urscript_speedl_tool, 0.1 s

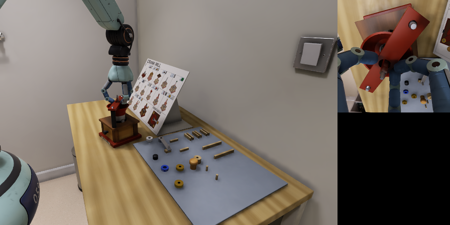R -179 277 744, -4 100 -5, 100 3 -2, 18, tips 0 -34 134, 6 6 132, -6 6 132. Base. Camera 428, 1 39 92, 100 -3 0

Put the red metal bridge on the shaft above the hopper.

speedl(in_tool([-0.001, 0.008, 0.010, 0.00, 0.00, 0.00]), a=5)
rq_move(250)
set_thumb([0.000, 0.000, 0.000])
set_index([0.000, 0.000, 0.000])
set_middle([0.000, 0.000, 0.000])
set_base([0.000, 0.000, 0.00])
